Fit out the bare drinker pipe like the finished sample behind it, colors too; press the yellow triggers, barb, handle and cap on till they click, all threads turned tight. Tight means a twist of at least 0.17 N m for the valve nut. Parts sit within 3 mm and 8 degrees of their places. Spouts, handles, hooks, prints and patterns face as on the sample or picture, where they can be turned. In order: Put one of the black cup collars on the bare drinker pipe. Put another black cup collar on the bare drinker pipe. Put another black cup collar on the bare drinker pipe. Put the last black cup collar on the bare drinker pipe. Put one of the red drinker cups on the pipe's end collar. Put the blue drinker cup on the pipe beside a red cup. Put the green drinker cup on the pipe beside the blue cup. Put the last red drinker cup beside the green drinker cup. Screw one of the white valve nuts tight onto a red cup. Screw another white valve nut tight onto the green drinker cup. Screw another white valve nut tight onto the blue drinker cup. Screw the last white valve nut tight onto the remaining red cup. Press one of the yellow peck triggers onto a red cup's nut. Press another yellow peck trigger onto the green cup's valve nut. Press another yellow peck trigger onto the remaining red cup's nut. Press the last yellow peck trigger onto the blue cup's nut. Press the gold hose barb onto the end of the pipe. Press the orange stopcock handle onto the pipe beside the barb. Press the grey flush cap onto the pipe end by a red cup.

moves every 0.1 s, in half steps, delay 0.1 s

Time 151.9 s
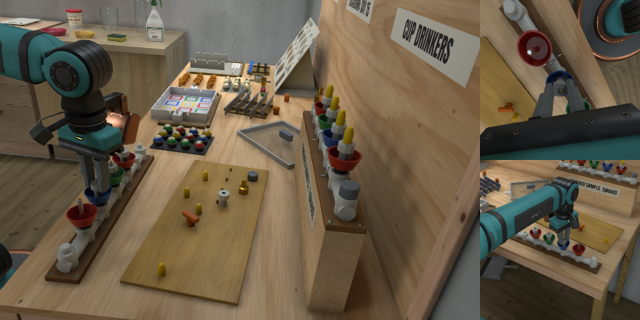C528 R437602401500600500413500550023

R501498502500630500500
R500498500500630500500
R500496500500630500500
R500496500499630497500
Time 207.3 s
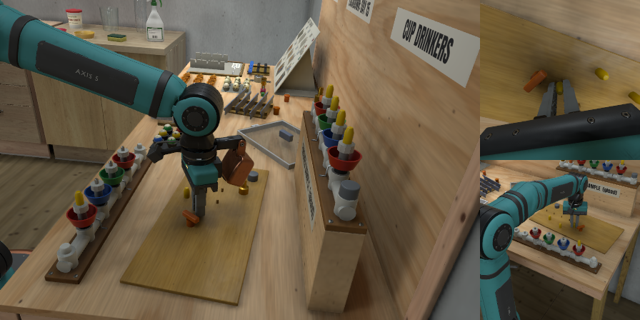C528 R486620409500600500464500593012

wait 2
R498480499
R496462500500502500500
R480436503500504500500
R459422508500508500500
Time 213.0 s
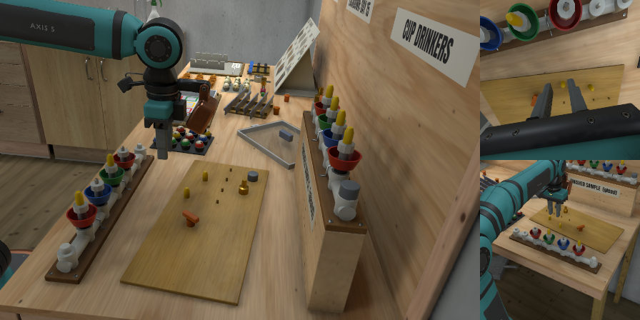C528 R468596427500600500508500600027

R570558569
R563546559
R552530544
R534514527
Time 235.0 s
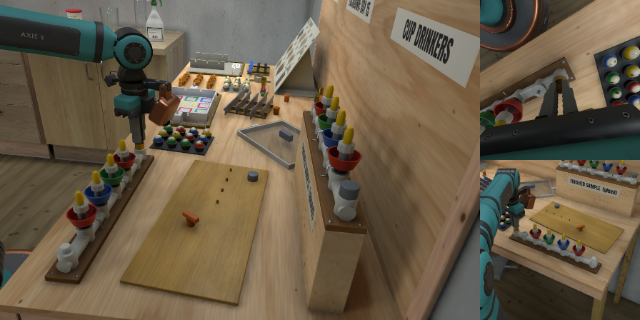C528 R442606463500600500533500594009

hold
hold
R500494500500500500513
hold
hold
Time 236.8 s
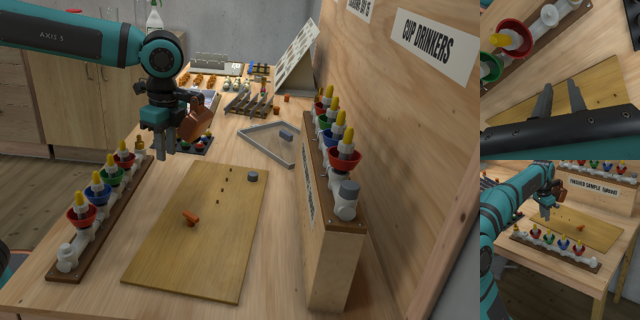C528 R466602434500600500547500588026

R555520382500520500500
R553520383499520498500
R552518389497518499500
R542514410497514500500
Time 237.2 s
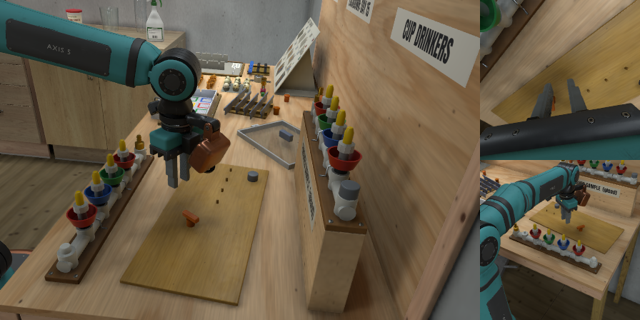C528 R476606413500600501558499582026

R532508436497510500500
R517502466
hold
R499498498500502500500
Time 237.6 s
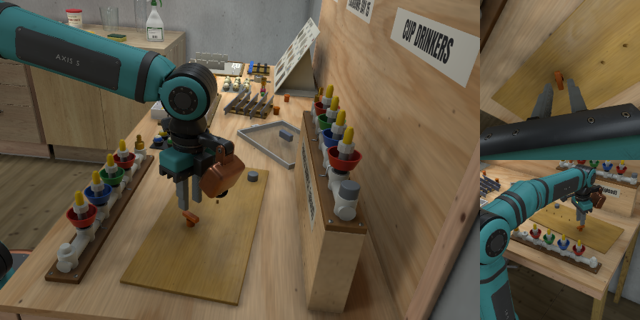C528 R483608399500600500563500577026

hold
hold
hold
hold
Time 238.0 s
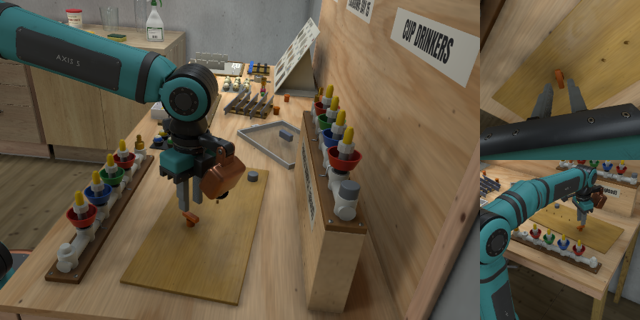C528 R483608399500600500564500577026

hold
hold
R498498501
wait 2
R497516500
R497532500
R497542500
R498534501
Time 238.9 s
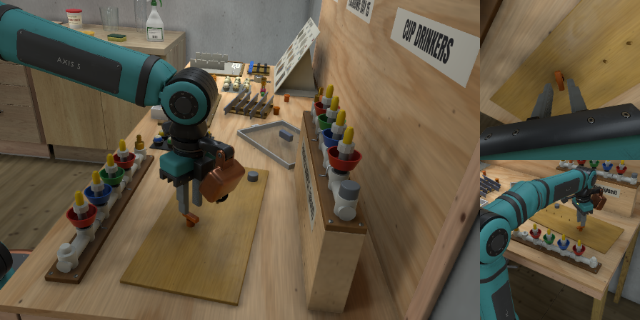C528 R483611399500600500564500577026

R498522501
hold
hold
R497496500499500498474
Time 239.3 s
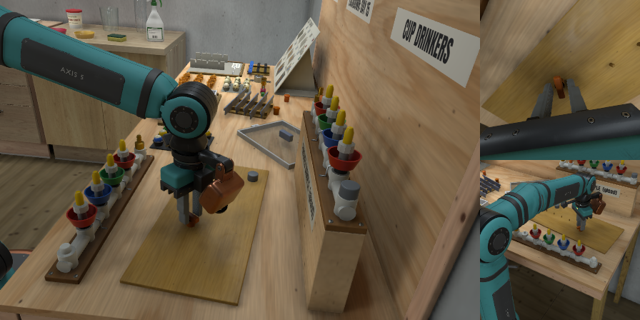C528 R483616399500600500564500577026

hold
hold
hold
hold
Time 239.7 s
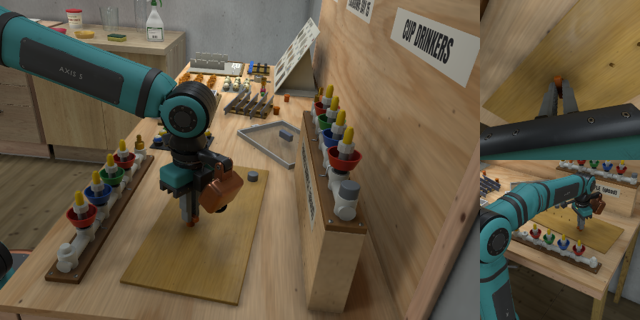C528 R483616399500600500564500577010

hold
R497480503
R494462508500496500500
R478448536500484500500
R459450567500468500500
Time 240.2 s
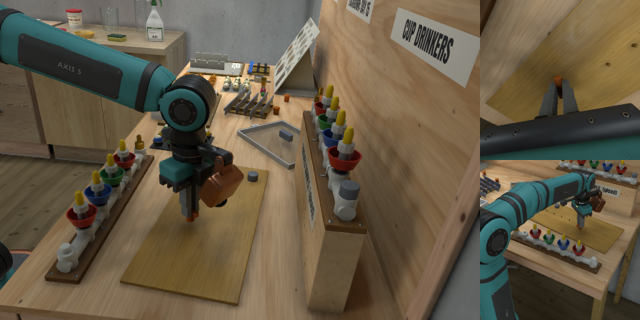C528 R483612400500600500563500578010

R444456591500440500500
R438466601501412502500
R437476601501390502500
R436480600503382501500
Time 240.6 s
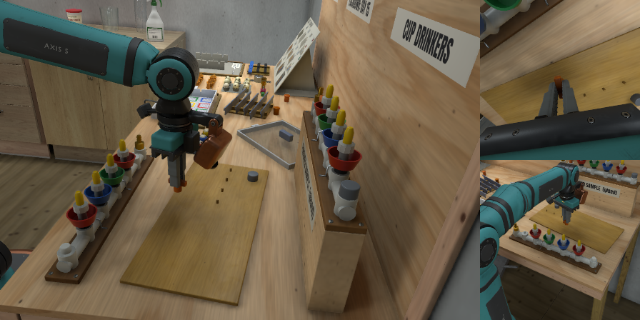C528 R473605416500600499526501597010

R433482596502378500500
R429486594502376500500
R426488592502376500500
R423490588501378503500
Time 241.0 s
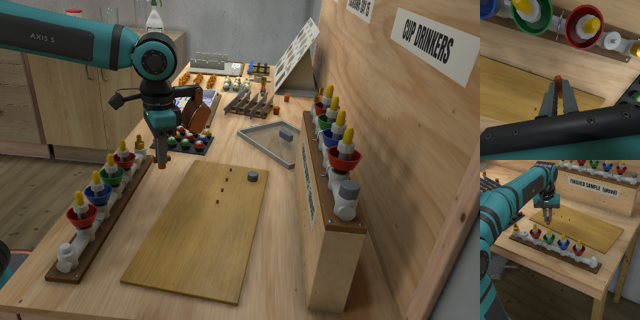C528 R461602434501600499450501587010

R420494581502380501500
R419496571501386501500
R427500549501408502500
R443500530501432502500
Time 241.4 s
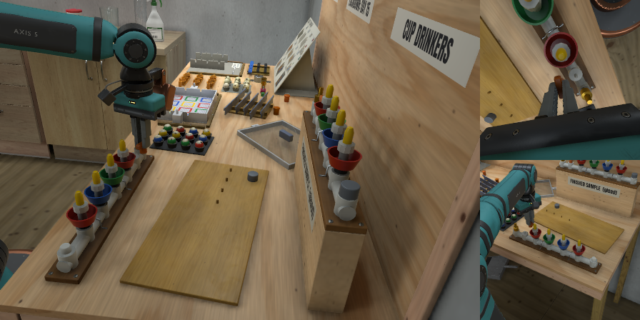C528 R447601448501600499405501530010

R466502512502462501500
hold
hold
hold
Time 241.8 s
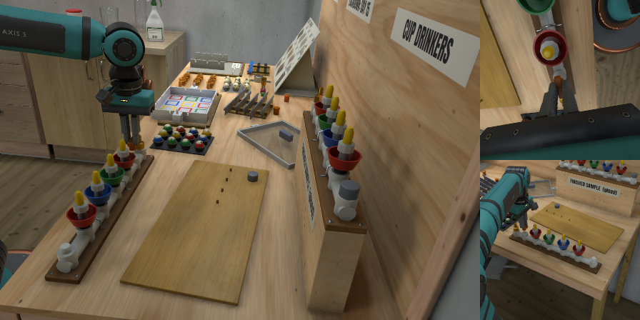C528 R441602451500600500400500507010

R498508500
R498516498
R498522498
R498522500
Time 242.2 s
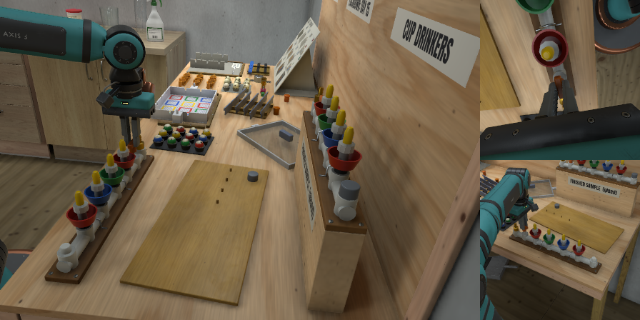C528 R441604451500600500400500507010

R498522500
R498522500
R498522500
R498530500
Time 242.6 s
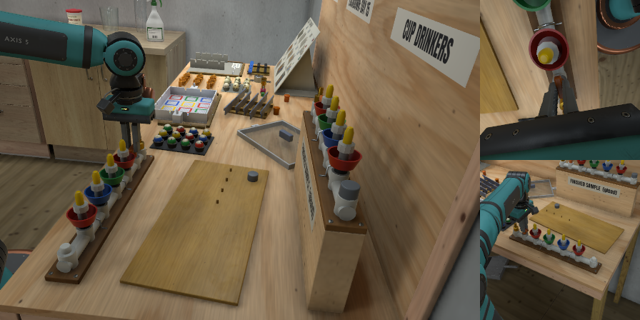C528 R441607451500600501400500508010

R498538500
R498544500
R498544500
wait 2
R498532500
R498520500
R498508500
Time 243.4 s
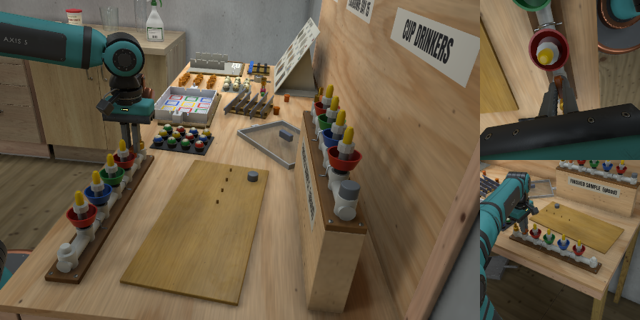C528 R441607451501600501400501507010

R498498500
R498496500
hold
R498494500
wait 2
R498494500500500500513
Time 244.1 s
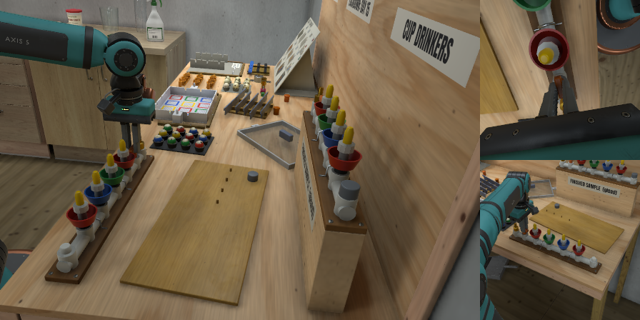C528 R441607451500600500400500508010

hold
R498496500
hold
R498488500
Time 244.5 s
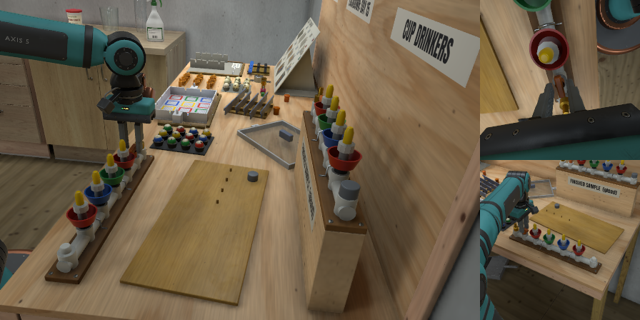C528 R441607451500600500400500507023

R498468500
R520456499
R558456496500504500500
R598470493500508500500
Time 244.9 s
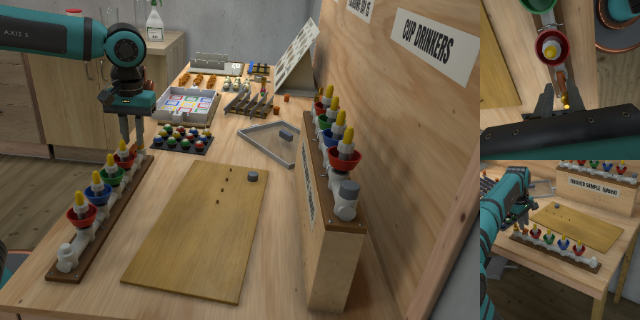C528 R443601451500600500400500508023

R622488492500516500500
R628502492500522500518
R630512492500526500500
R629516493500528498500
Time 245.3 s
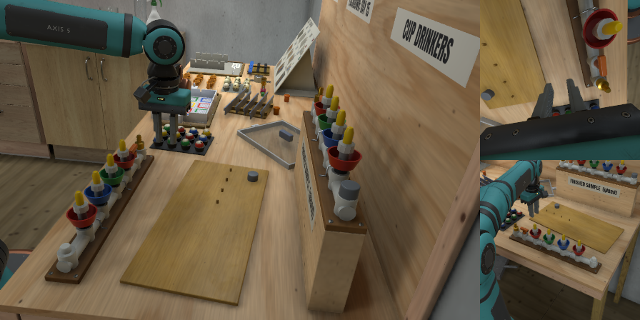C528 R465599450499600501402499518036

R629520492500530498500
R628522492500532498500
R627524492499532498500
R625524493499530498500
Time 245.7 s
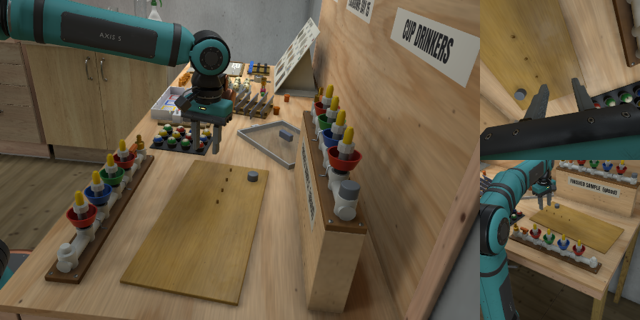C528 R490603448499600501407499537041

R623524493499528498500
R607520492499526498500
R584514495499520498500
R552504497499512498500
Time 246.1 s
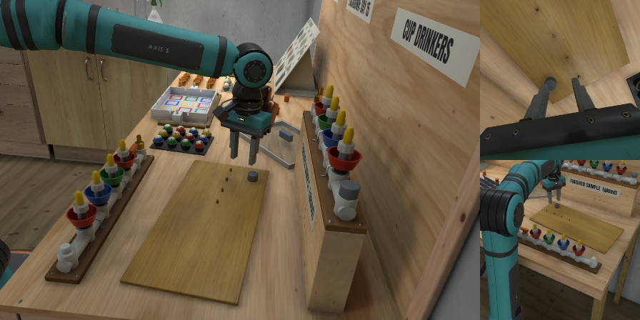C528 R512608447500600500415499553041

R525500498500506500500
R506498498
hold
hold
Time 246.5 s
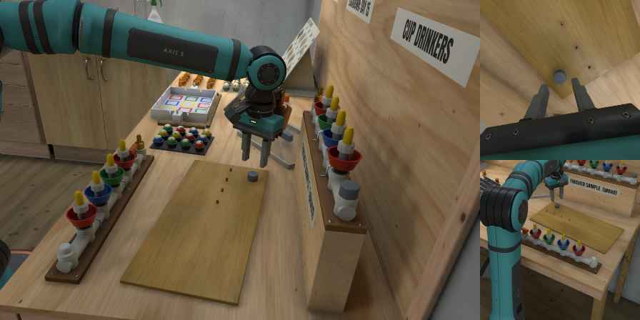C528 R517609447499600500417499556041

hold
hold
hold
R498496497
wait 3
R497510499
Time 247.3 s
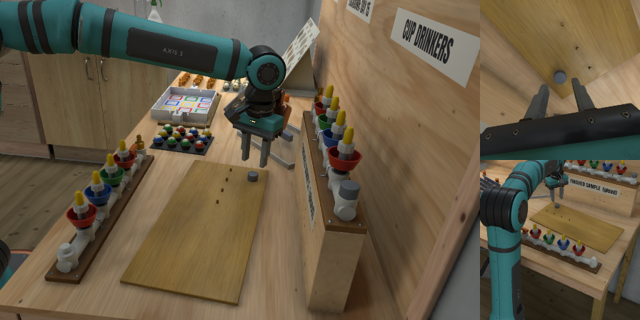C528 R517609447500600500417499556041

R497524499
R497540499
R497546499
R497542499
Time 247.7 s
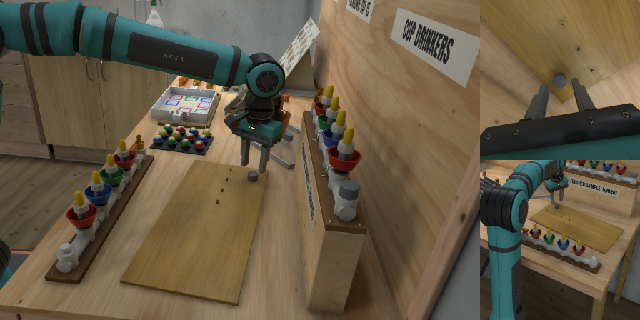C528 R517614447499600500417499556041

R499530498
R499516498
hold
hold
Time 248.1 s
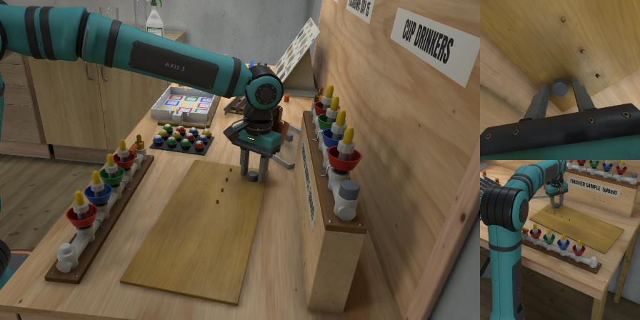C528 R517620447499600500417499556041

R497496499501500497460
hold
R497496499500500500500
hold
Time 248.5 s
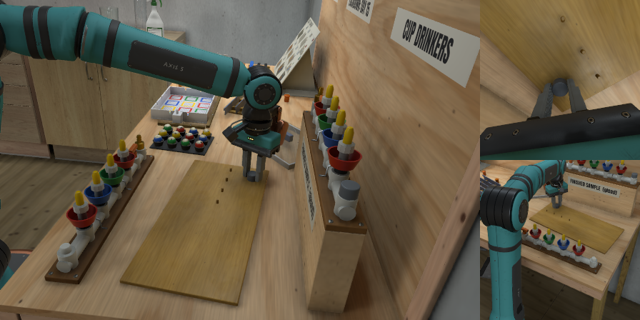C528 R516619447500600500417500556026

R499498498
hold
hold
R498480497
R492464491
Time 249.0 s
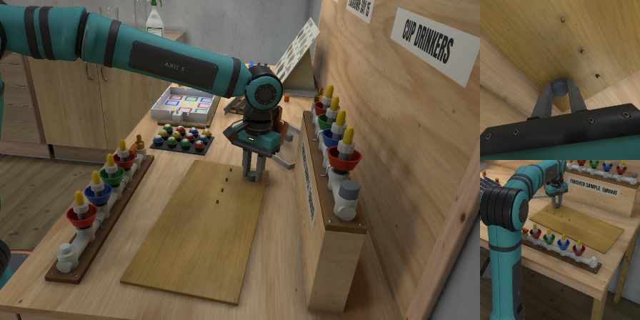C528 R516619447500600500417500556026

R471454469500504500500
R448458441500508500500
R432466418500516500500
R423472410500524500500
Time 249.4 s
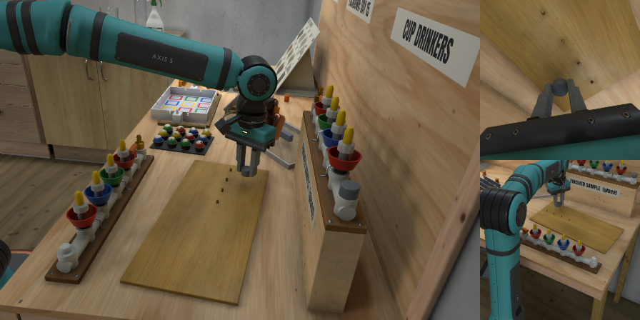C528 R511612440500600500419500559026

R419480406500534500500
R418484407500542500500
R417484408500550500500
R416486408497554500500
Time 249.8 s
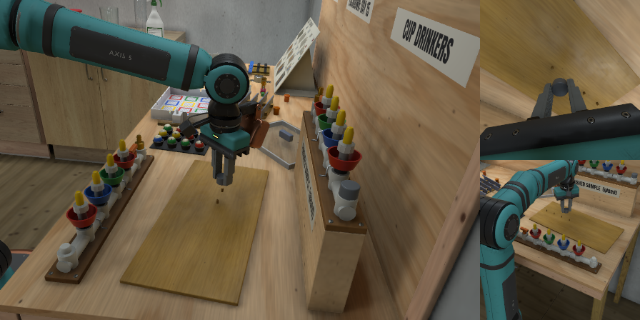C528 R496609423500600501435499576026

R417486408497558500500
R416488409497558501500
R415488409499558502500
R415490408499558502500
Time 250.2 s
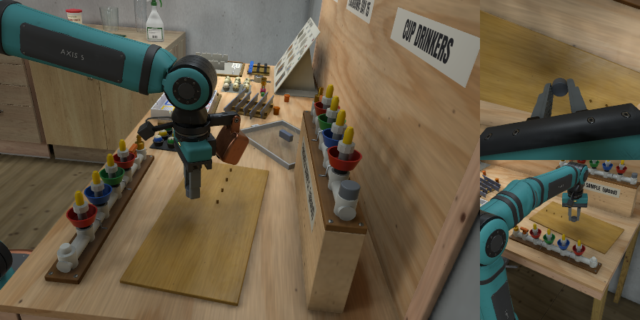C528 R481607406500600501466500594026

R415490411500560500500
R412492412498560500500
R411490414498558500500
R411492413498558502500
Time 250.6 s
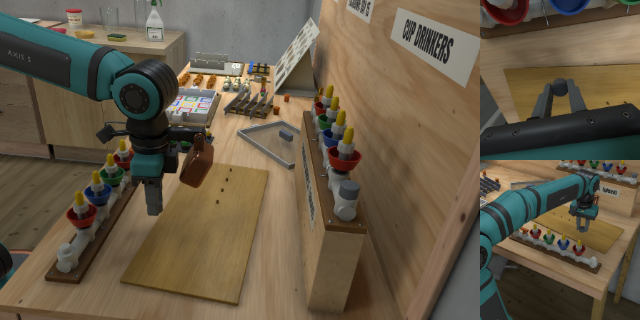C528 R465606390501600501504499600026

R409494415498558502500
R407494419498558500500
R405496426498556501500
R408496436498554501500
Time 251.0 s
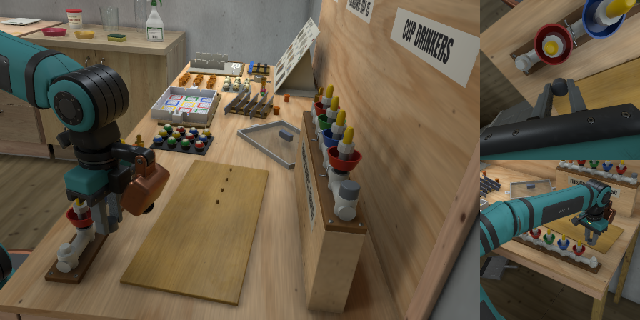C528 R449605374501600501540499592026

R422500453498544501500
R441500472498532501500
R466500490498516501500
R485500497
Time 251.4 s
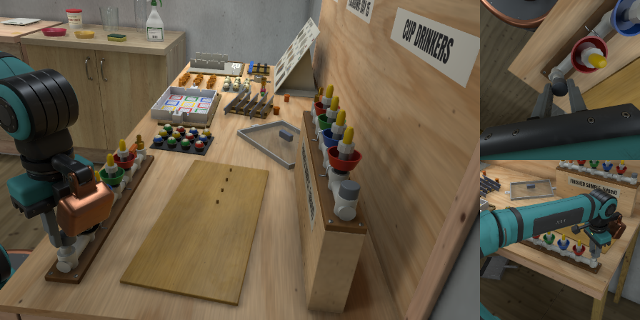C528 R435605366501600500562499578026

hold
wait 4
R500498503
hold
hold
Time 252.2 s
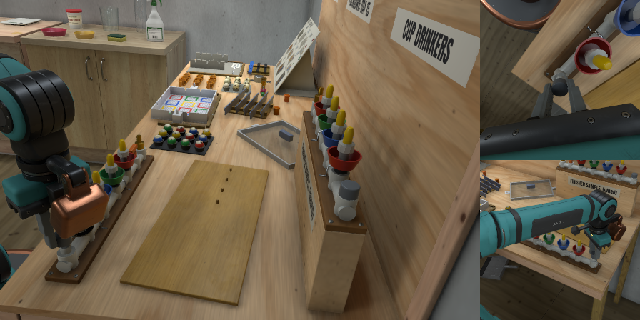C528 R435605366500600500563500578026

hold
R497506500
R497516500
R498522501
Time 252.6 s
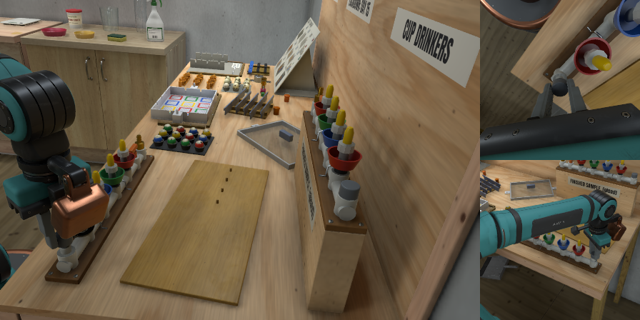C528 R435606366500600500563500578026

R498522501
R498520501
R497520500
R500520500
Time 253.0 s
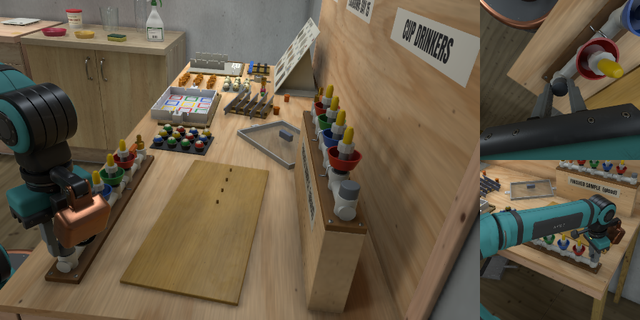C528 R435610366500600500563500578026

R497524500
R497530500
R497538500
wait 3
R497528500
R497518500
R497506500
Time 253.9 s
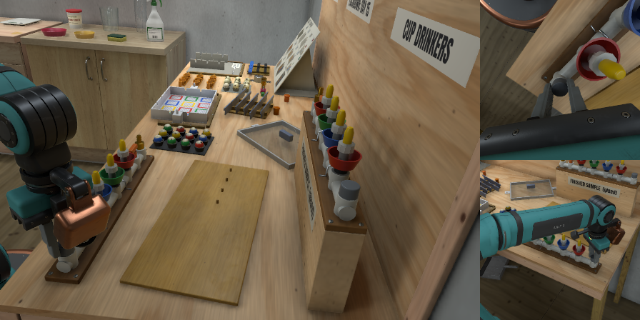C528 R435610366501600500563500578026

R497498500
R497494500
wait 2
R497494500500502500513
hold
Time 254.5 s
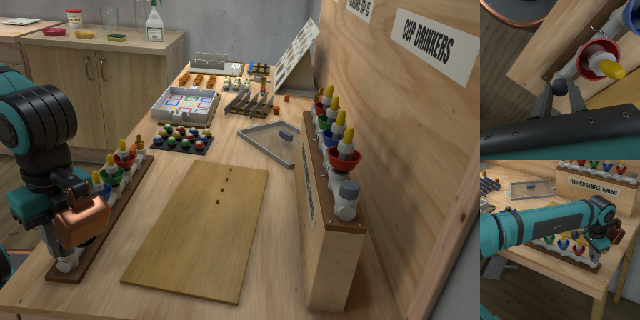C528 R435610366501600500563500578026

hold
hold
R500496500
R500480500
R498460501
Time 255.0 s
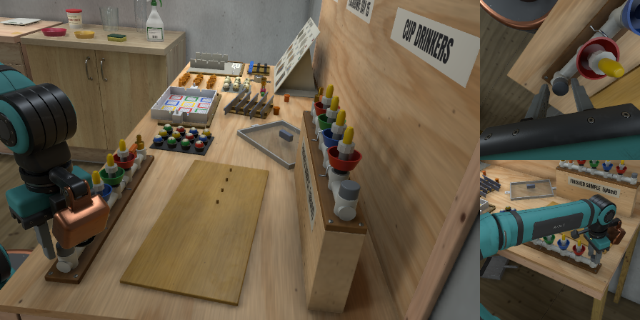C528 R435610366500600500564500577039

R498428501
R498402501500498500540
R501384504500496500540
R504380512500494500540
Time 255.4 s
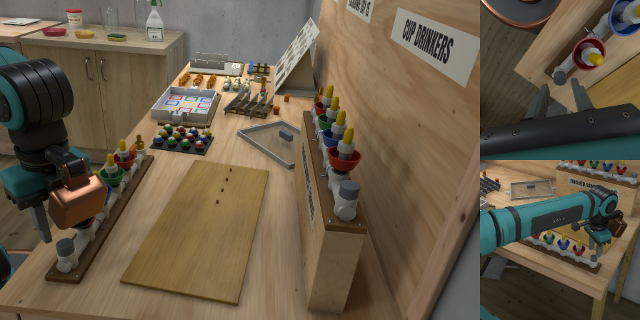C528 R435599366500600500563500577048

R515390532500484500540
R527406550500472500523
R536432568500462500500
R540454574500458500500
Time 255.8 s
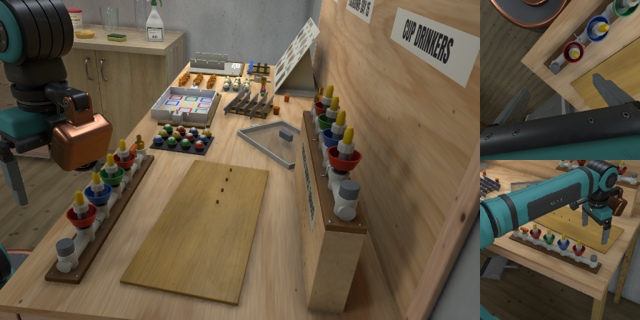C528 R437578371500600500556500583110

R543470577501456502500
R542476575503456501500
R541476574502458499500
R538476570502460499500
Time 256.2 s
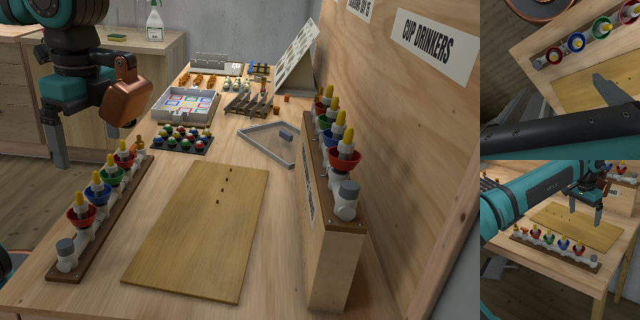C528 R445571385500600500531501595110

R529480559502468500500
R522488543502478500500
R511494523500488500500
hold
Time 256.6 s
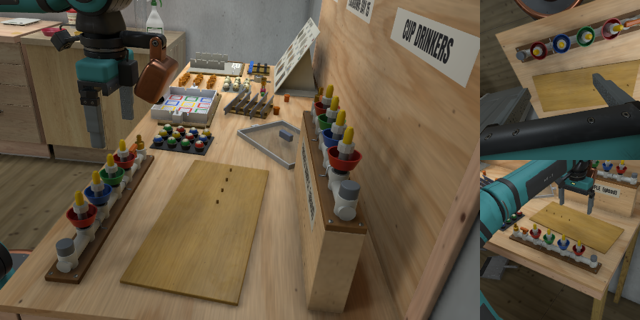C528 R451568396500600500511500599110

hold
R498498500
hold
hold
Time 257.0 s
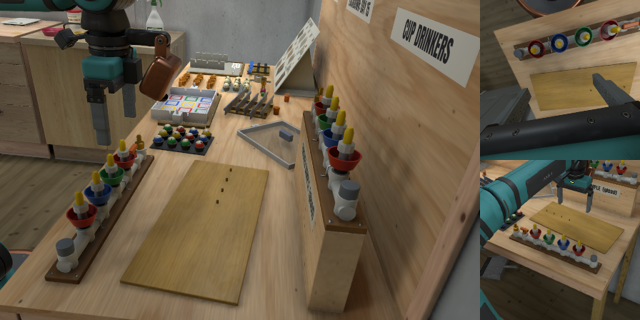C528 R452568397500600500508500600110

hold
hold
hold
hold
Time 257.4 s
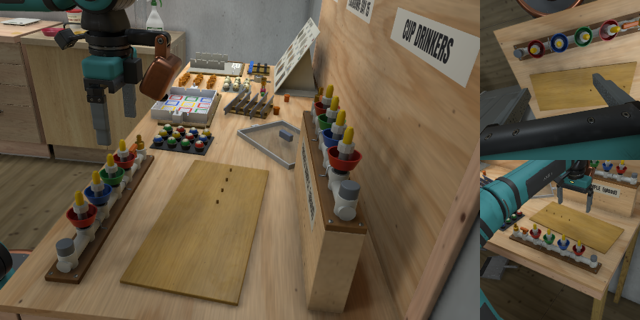C528 R452568397500600500508500600110

hold
hold
hold
hold
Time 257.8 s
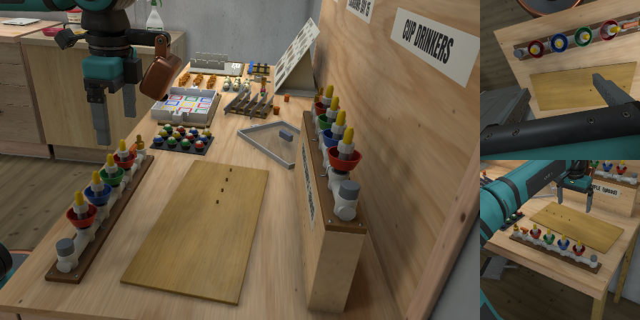C528 R452568397500600500508500600110

done
